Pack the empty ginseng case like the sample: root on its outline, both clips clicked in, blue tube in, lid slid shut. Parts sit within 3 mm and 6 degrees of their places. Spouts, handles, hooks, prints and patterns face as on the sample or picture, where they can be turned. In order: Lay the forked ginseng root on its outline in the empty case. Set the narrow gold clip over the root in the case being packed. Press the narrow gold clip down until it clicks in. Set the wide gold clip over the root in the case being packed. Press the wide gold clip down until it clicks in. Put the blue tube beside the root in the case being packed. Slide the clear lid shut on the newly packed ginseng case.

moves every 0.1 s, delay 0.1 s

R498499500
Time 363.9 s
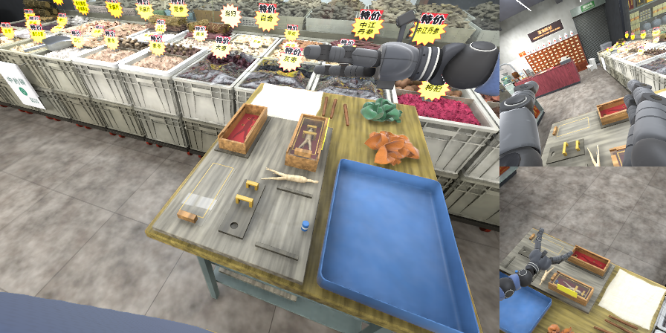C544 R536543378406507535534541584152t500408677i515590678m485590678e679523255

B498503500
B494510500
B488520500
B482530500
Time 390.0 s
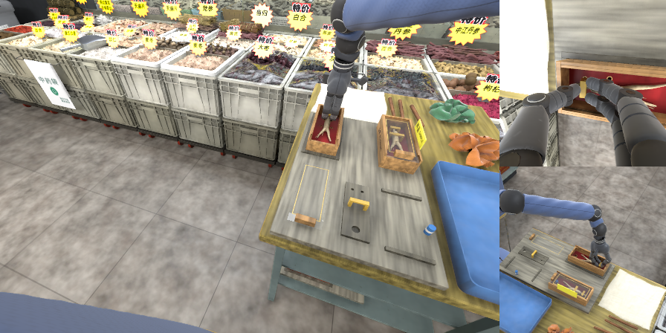C544 R572612440506599516468517407008t500485677i515515678m485515678e596497321

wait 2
Rt500504499i500497499m500497499
R499498500t500499500i500499500m500499500
Rt500499500i500502500m500502500
R499498499t500498500i500503500m500503500
hold
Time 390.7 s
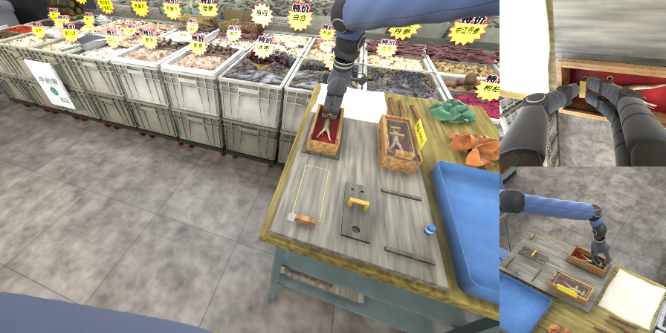C544 R572612440506599516468517407010t500483677i515515678m485516678e596497321

hold
Rt500498500m500499500
Rm500499500
hold
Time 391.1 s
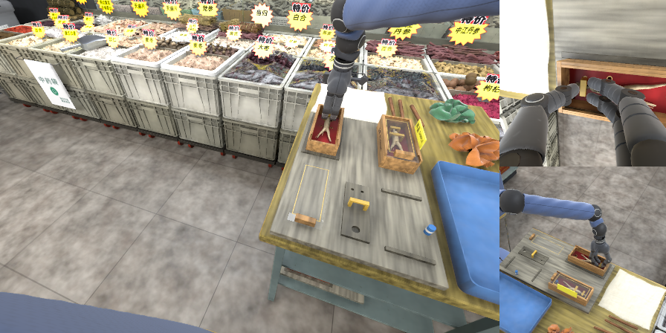C544 R572612440506599516468517407014t500482677i515518678m485518678e596497321

R499497499
R499495500497500501500
R500493501492500503500m500501500e480515514
R500493501488501504500
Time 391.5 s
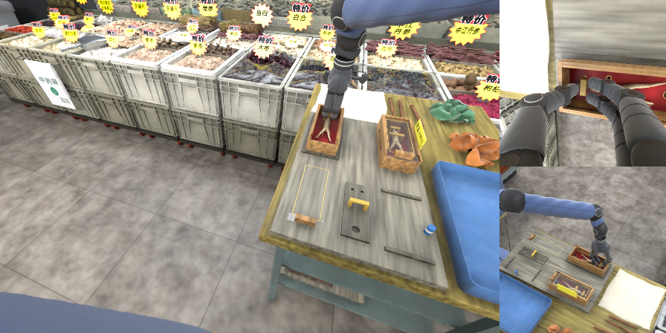C544 R572610440503599511468511406015t500481677i515518678m485517678e593499323

R500496501487501505500
R498496502487500504500
R498496501492500502500
R496496500
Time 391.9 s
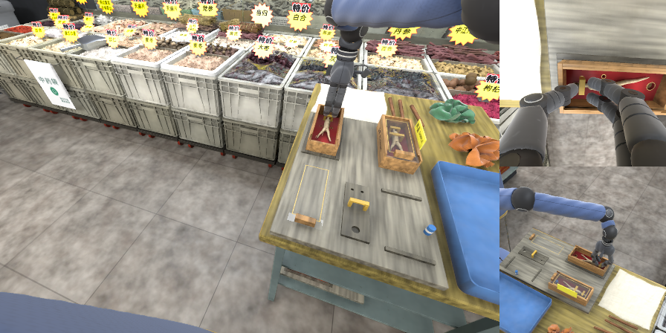C544 R572609441498600494467494406015t500481677i515518678m485518678e578506330

hold
hold
hold
hold
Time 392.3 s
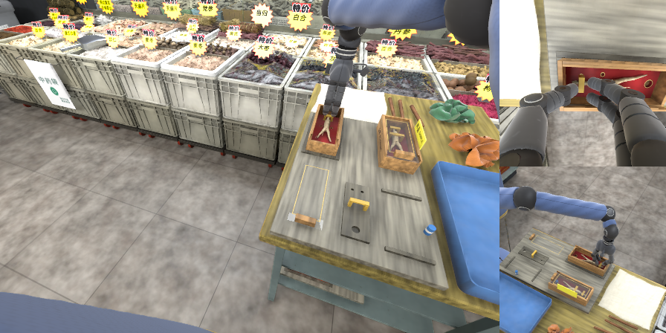C544 R572608441498600493467493406015t500481677i515518678m485518678e575508331

R499500498
R500500498
R500500498
hold
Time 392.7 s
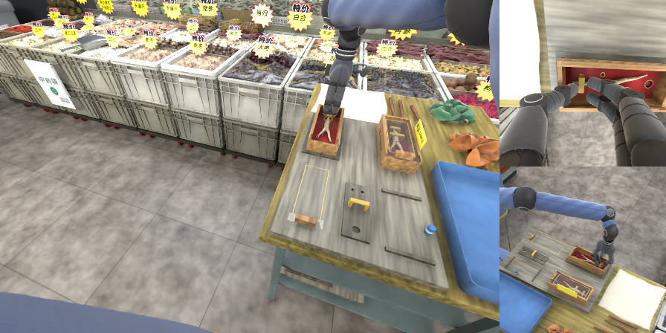C544 R572609440498600493467493406015t500481677i515518678m485518678e575508331

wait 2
Rt500506500i500495500m500495500
R500501499
R500502499t500506500i500495500m500495500
R500502498t500506500i500494500m500495500
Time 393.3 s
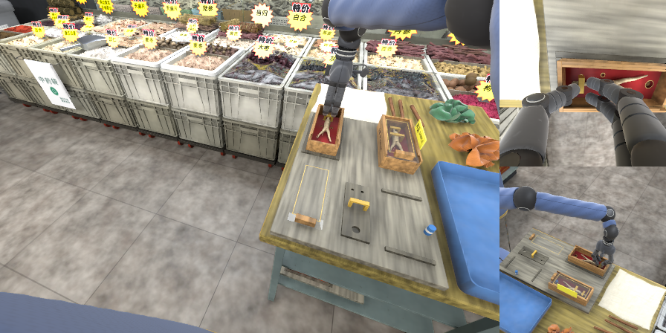C544 R572609440498600493467493406008t500485677i515515678m485515678e575508331

R500501498t500506500i500495500m500495500
R500501499i500494500m500495500
R499503499t500504498i500497499m500497499
R499505498t500510495i500492497m500492497
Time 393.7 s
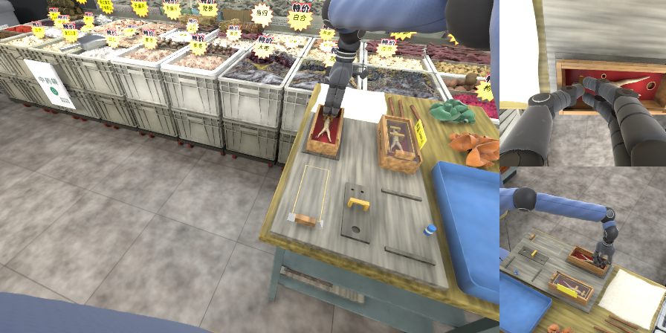C544 R573610440498600493467493406000t500491677i515509678m485509678e575509331

R499507498t500522488i500484492m500484492
R499510498t500527485i500478489m500479490
R498513498t500526485
R498516499
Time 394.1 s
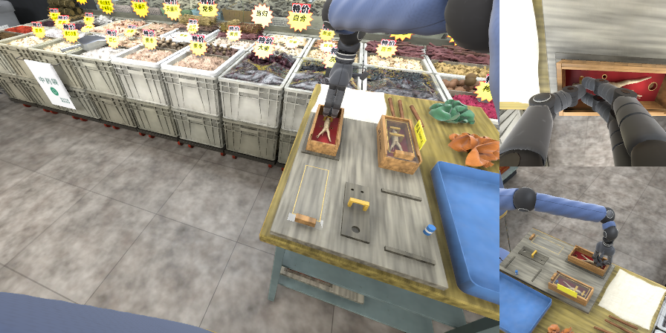C544 R573611441498600494467494406000t500494675i515508678m485508677e576509332

hold
R498515498i500478489m500479489
hold
hold
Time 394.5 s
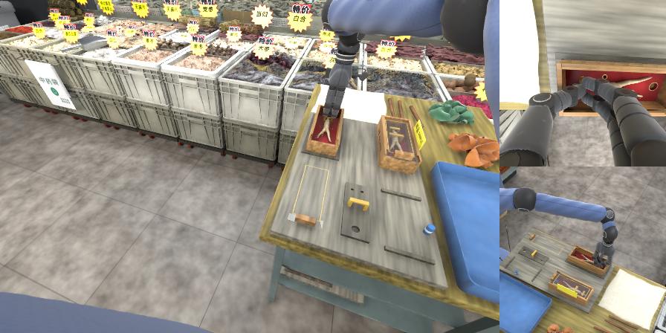C544 R573611442498600494467494406000t500494675i515508678m485508678e576510333

R498506498t500523487i500481491m500482491
R498498498t500509494i500492495m500493495
R498493498t500493500i500505499m500505499
R498490498t500487501i500510500m500510500
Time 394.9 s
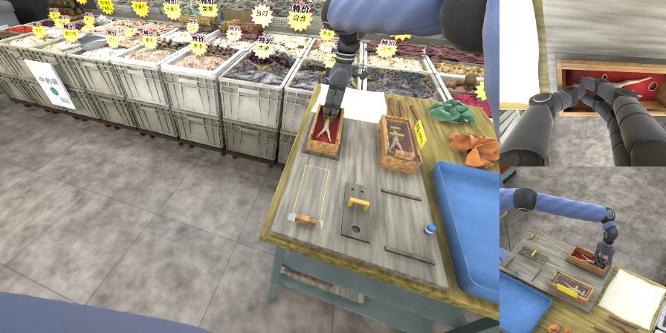C544 R573611441498600493467493406000t500494675i515508678m485508677e575510332

R499490497t500486502i500511501m500511502
Rt500491502i500507502m500507502
Rt500497501i500502501
hold
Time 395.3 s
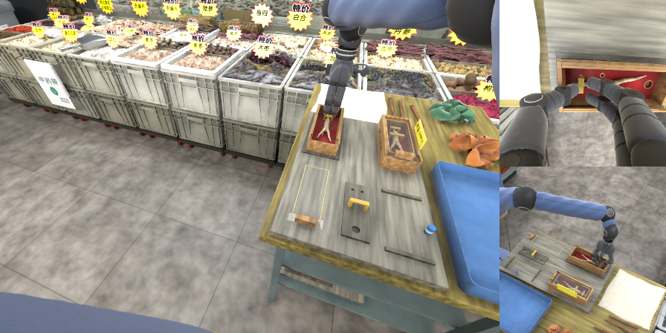C544 R573608440498600494467493406014t500481676i515517678m485517678e575507331

R499499499t500498500i500502500m500502500
R499494499
R499488498
R499483495
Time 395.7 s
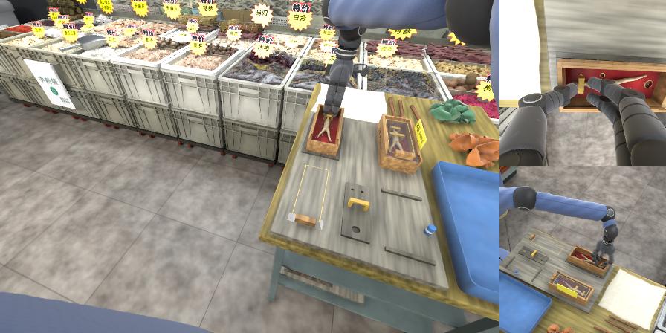C544 R573608440498600493467493406018t500479677i515519678m485519678e575507331

R499482490
R500485477501500500500
R498489465502500500500
R499491457502501499500
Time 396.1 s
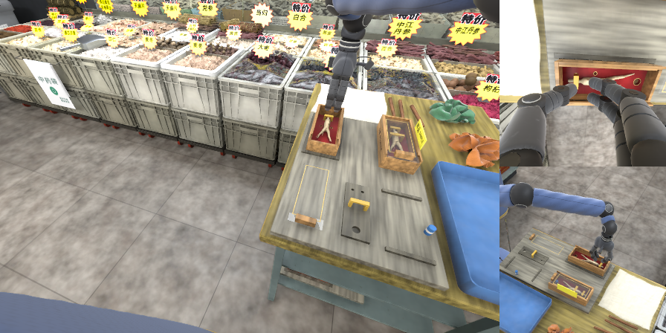C544 R573602435498600494467494406019t500479677i515520678m485520678e581499326

R497495452502501499500
R496498449502500499500
R496499447502500500500
R496499445502501500500
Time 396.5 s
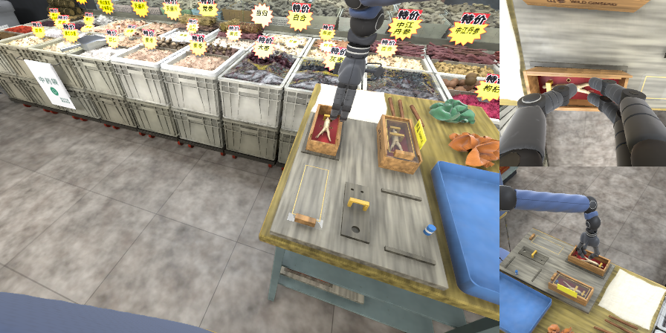C544 R572599416500600499466499406019t500479677i515520678m485520678e606487313

R496499444502501499500e540489467
R495500444502501499500e535490468
R495500444502501500500e533493469
R496500445501500500500
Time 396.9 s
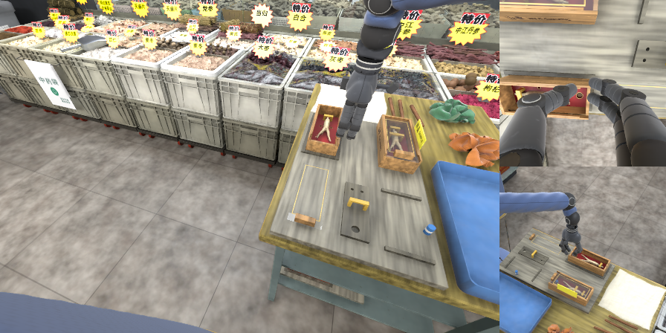C544 R571599392502600504465505406019t500479677i515520678m485520678e625481297

R496500445501500499500
R496500445502501499500
R496500444502501499500e524495470
R496500444501501499500e520494471
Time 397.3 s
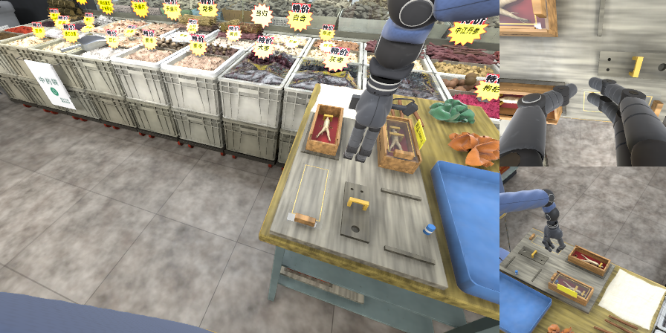C544 R570599368503600509464510407019t500479677i515520678m485520678e638478283

R495501446501501499500e518496474
R496504453501500499500e516499479
R498509467500500500500e512503488
R498511482
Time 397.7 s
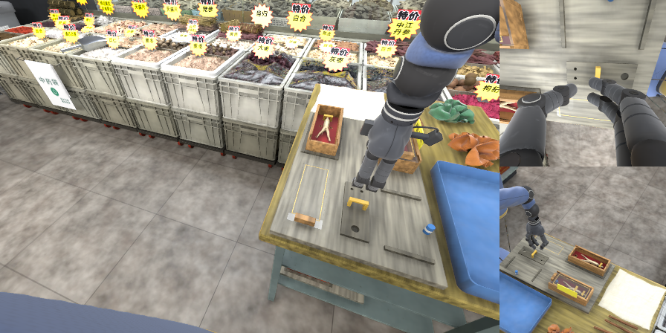C544 R569600343505599514464515408019t500479677i515520678m485520678e647475271

R498506493
hold
hold
R499499500
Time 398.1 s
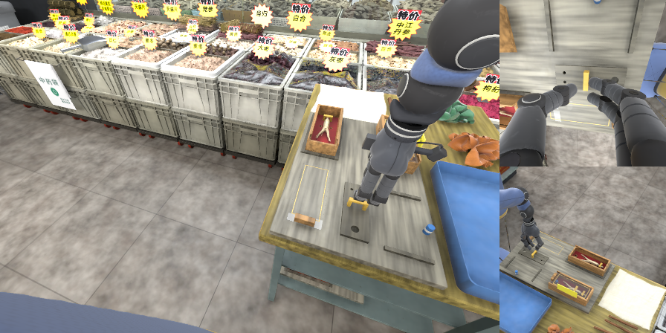C544 R569603340504599513463514408019t500479677i515520678m485520678e648476271

hold
hold
R498499501
R498499501
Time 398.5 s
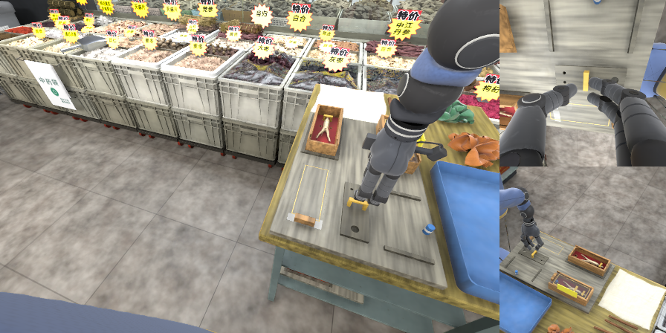C544 R569603340504599513463513408019t500479677i515520678m485520678e648476271

hold
hold
R499509499501499499500
R498518498501497499500
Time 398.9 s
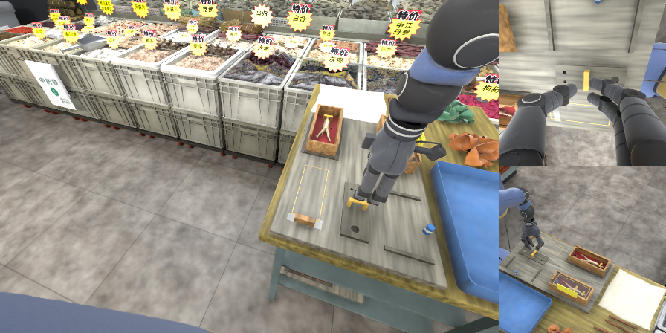C544 R569605340505599513464514408019t500479677i515520678m485520678e648477272

R498521499
R499518500
R499513500
R499508499
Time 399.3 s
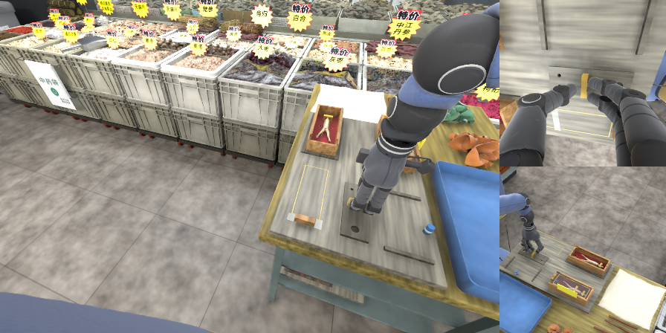C544 R569613340505599513466514407019t500479677i515520678m485520678e648483276

hold
R499500500
hold
hold
R498500499t500505500i500495500m500495500e499499499
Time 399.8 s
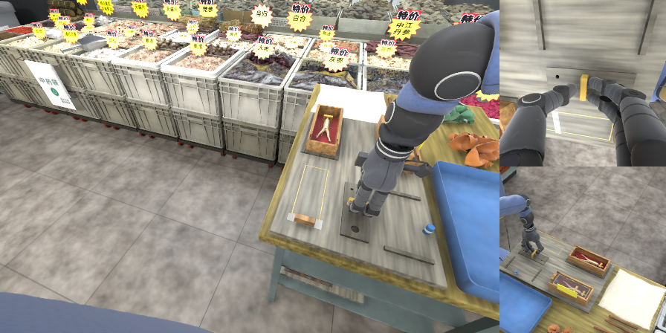C544 R569614340505599513466514407019t500479677i515520678m485520678e649483277

Ri500494500
Rt500505500i500494500m500494500
Rt500505500i500494500m500494500
Rt500501499i500498499m500499499
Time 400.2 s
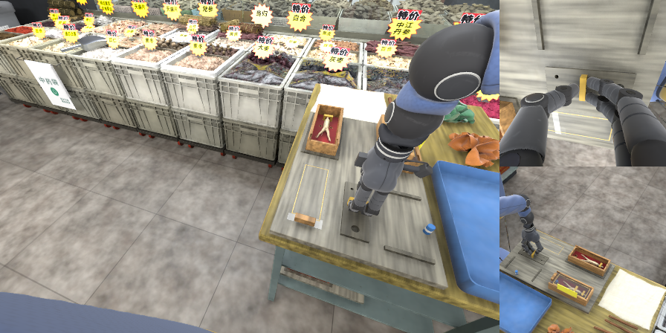C544 R569614340505599513466514407010t500483677i515515679m485516679e648482276

Rt500504498i500497498m500497498
Rt500507496i500495497m500496497
R498498500t500509497i500494498m500494498
R498495500i500494498
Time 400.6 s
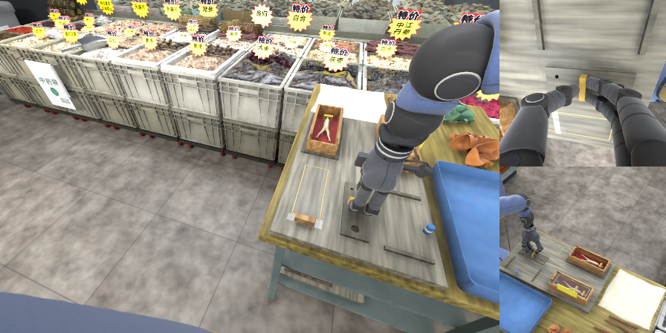C544 R569614340505599513466514407009t500483676i515514678m485514678e648482276

R499491500
R499486499
R499482501
R499473508
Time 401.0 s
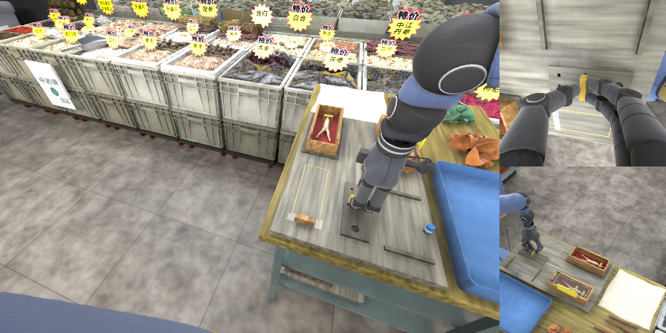C544 R569611340505599514466514407008t500484677i515514678m485515678e648480275

R499466518
R499472533e488488504
R499485545e483496517
R499494552e482503525
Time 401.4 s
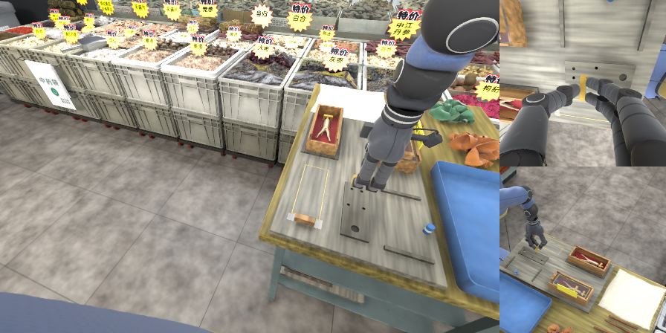C544 R569599349505599514466514407008t500484677i515514678m485515678e644475274

R499498553501500499500e483507527
R499499552e482508527
R499499551e481509527
R499499552e480509527
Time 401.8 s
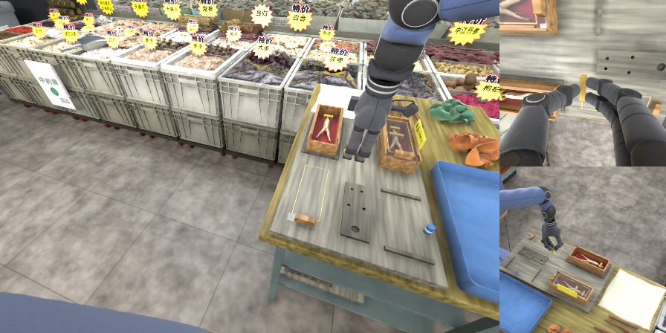C544 R569598371505599513466514407008t500484677i515514678m485515678e635476285

R499500553e478510528
R499500553502500499500e476510528
R500499552e475511527
R500499552e474513528
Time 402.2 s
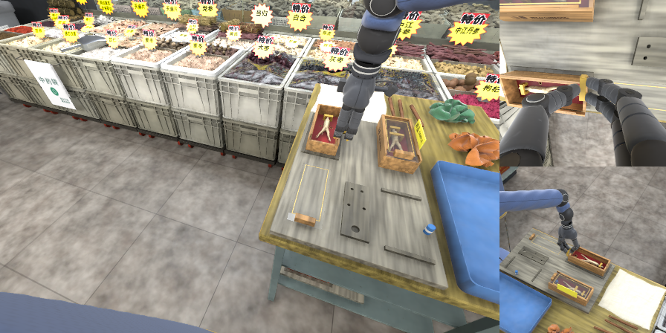C544 R568598395505599513466514407008t500484677i515514678m485515678e624480297

R499499552e471514529
R499500552502500499500e468515529
R499502548
R499506535
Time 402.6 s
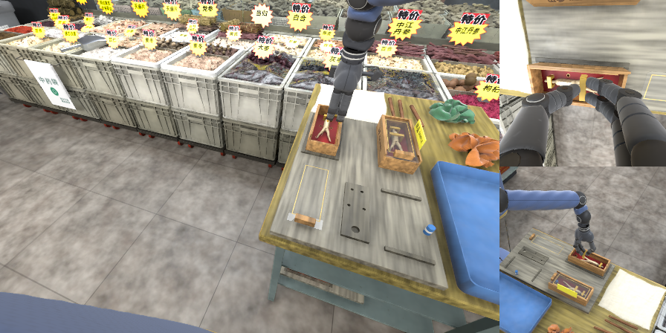C544 R568598418505599514466515407008t500484677i515514678m485515678e610485309

R499509521
R499506509
R499502502
hold
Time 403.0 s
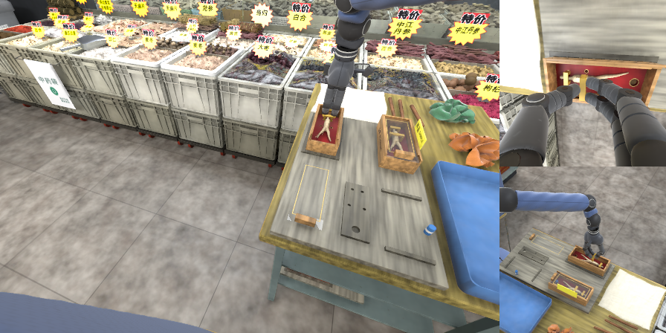C544 R568601429506599514466516407008t500484677i515514678m485515678e603490315

R499499499501500500500
hold
R499500500
R499508500499499500500
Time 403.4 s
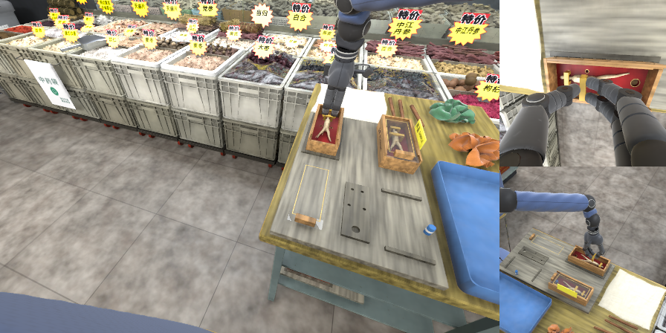C544 R568601429506599515466516407008t500484677i515514678m485515678e604490315

R499516500499497500500
R499518500499498500500
R500516499
R499513499
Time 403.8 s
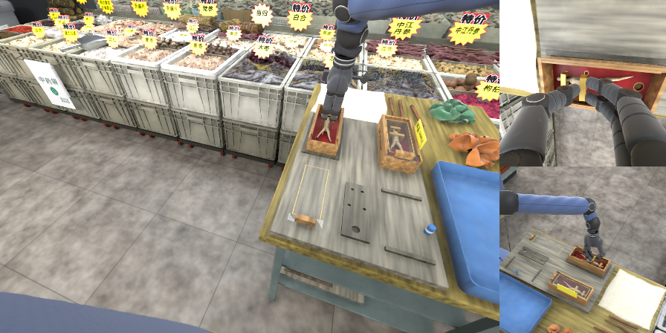C544 R568608429505599514468515406008t500484677i515514678m485515678e604495317

R499508499
hold
R499499500
R499499500
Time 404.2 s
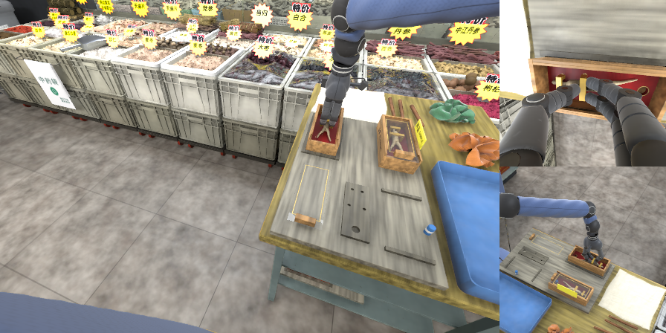C544 R568611429505599514468515406008t500484677i515514678m485515678e605496318

hold
Rt500505498i500495498m500495498
Rt500502499i500498499m500498499
R499498499t500499500i500501500m500501500
Rt500498500i500502500m500502500
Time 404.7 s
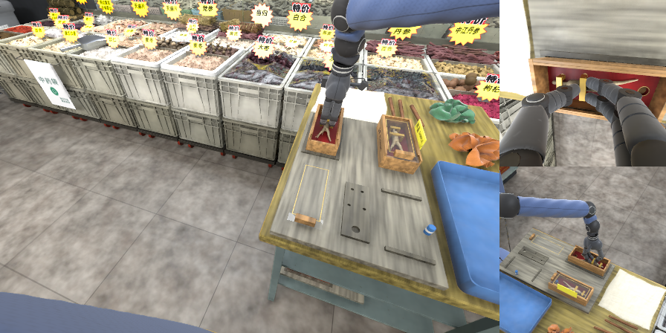C544 R568611429505599514468515406008t500484677i515514678m485515678e605496318

R499498500t500498500i500503500m500503500
Ri500502500
Rm500501500
R499498499
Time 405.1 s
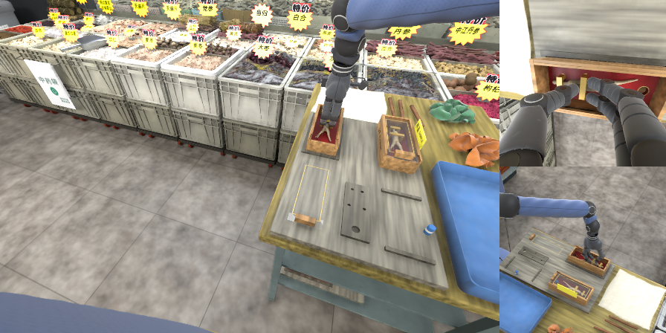C544 R568611429505599514468515406014t500481677i515517678m485518678e605496318

R499497499499499501500
R499494501495500502500
R500492502491501503500
R499493502487501504500
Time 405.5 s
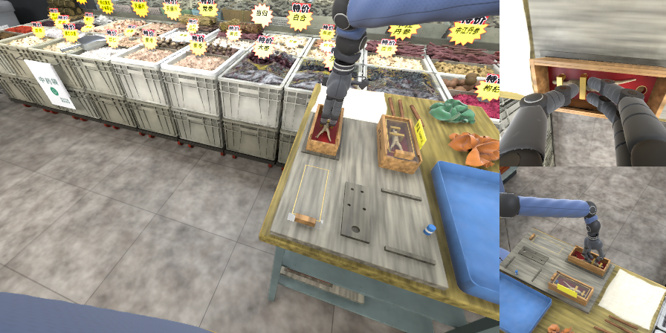C544 R568610429503599511468511406014t500481677i515517678m485518678e603496319

R499495502486500505500
R498496502492500503500
hold
hold
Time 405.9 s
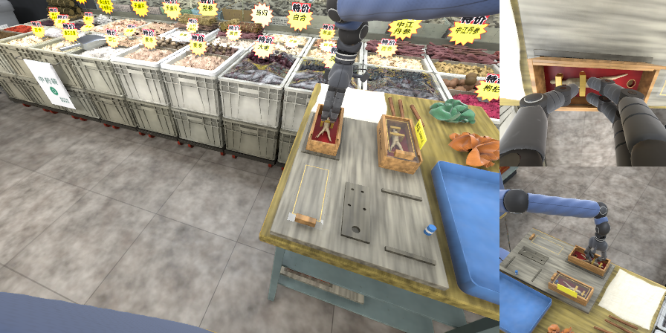C544 R569608430497600494467494406014t500481677i515517678m485518678e590501324

hold
hold
hold
R499499498
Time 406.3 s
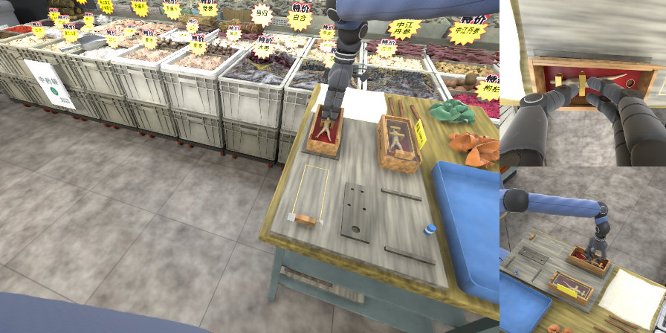C544 R568608430498600494467494406014t500481677i515517678m485518678e590500325

R499499498
hold
hold
R499500499499500500500t500505500i500494500m500495500
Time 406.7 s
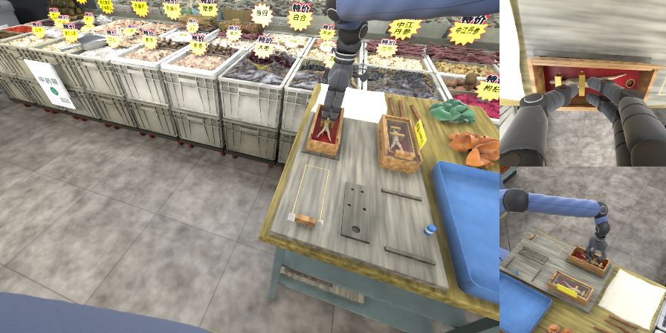C544 R568608429498600494467494406014t500481677i515517678m485518678e590500325

R499501499
R499502499t500505500i500494500m500495500
R499501499t500505500i500494500m500494500
R499501499t500505500i500494500m500494500
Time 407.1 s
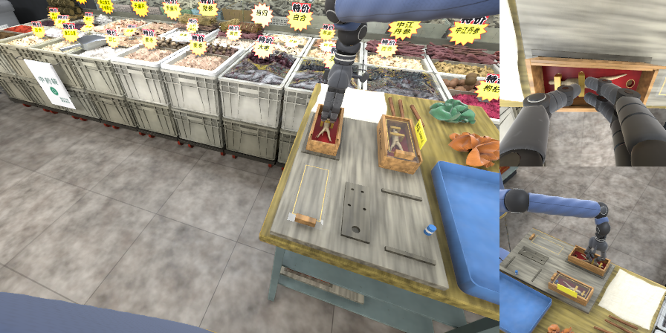C544 R568609429498600493467493406005t500486677i515512679m485513678e589501325

R499502499t500502500i500499500m500498500
R500503499t500508497i500493497m500494497
R499504499t500517492i500486494m500487494
R499507499t500525486i500479490m500480490
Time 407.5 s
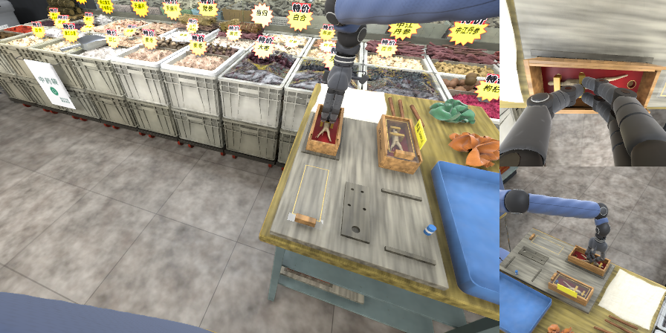C544 R568610429498600493467493406000t500491676i515508678m485508678e590502325

R499510499t500525485i500478489m500480490
R499514499
R499516499
R499516499
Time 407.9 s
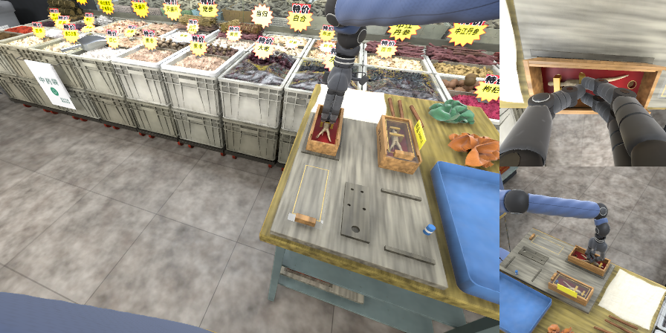C544 R569610430498600494467493406000t500493675i515507678m485507677e590503327

Ri500478489
hold
hold
R499507499t500521488i500481491m500482492
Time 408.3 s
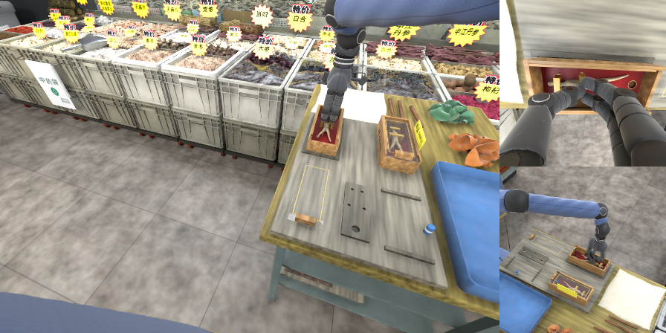C544 R569610430498600494467493406000t500493675i515507677m485507677e590503327

R499498499t500508495i500492496m500493496
R499494498t500493500i500506500m500506500
R499491498t500488502i500511501m500511501
R499490498t500487502i500512501
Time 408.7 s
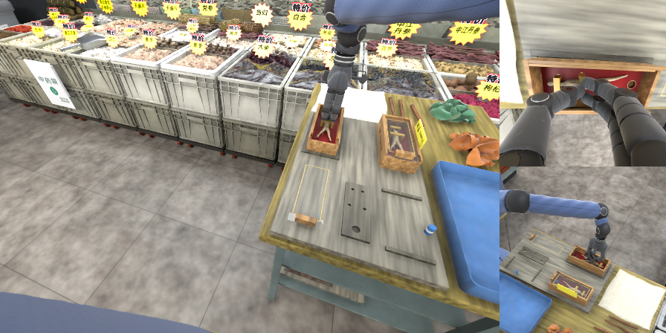C544 R569609429498600493467493406000t500491674i515508677m485509677e589502325

Rt500492502i500507501
hold
hold
R499495500t500496500i500504500m500504500
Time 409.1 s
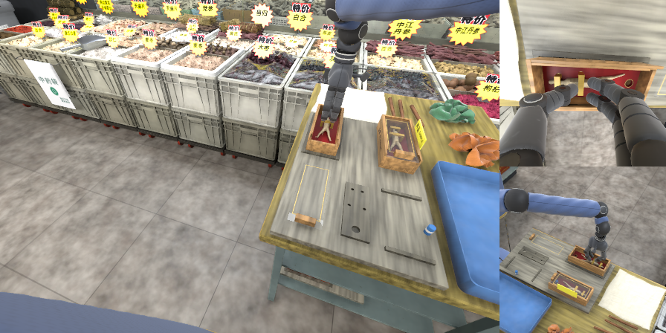C544 R568608429498600493467493406015t500481677i515518678m485518678e589501325

R499489499
R500484495500501500500
R502482490500503500500
R508484476500508499500e523485485
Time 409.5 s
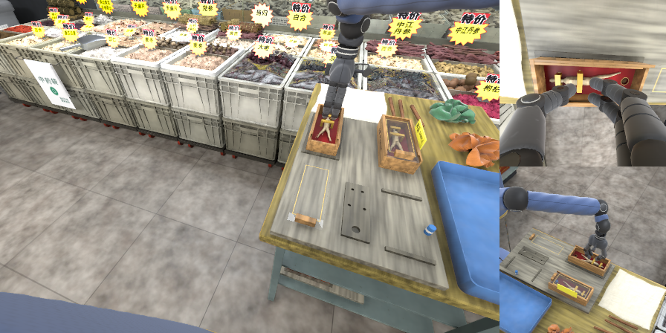C544 R569603428498600493466493406022t500477677i515521678m485521678e590498324

R513489461499513499500e540482476
R516494453499516499500e546480469
R517497450499518499500e547483467
R517499448499518499500e549492468
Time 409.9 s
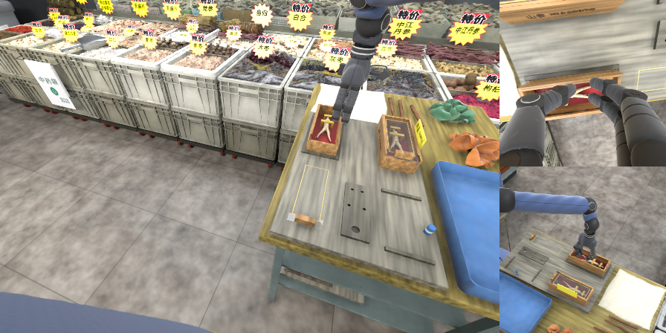C544 R575599412498600494448494415022t500477677i515521678m485521678e605489314

R516499449499518500500e549498468
R516500449499518500500e544498467
R517500449498518499500e533489465
R516499449498518499500e530489465
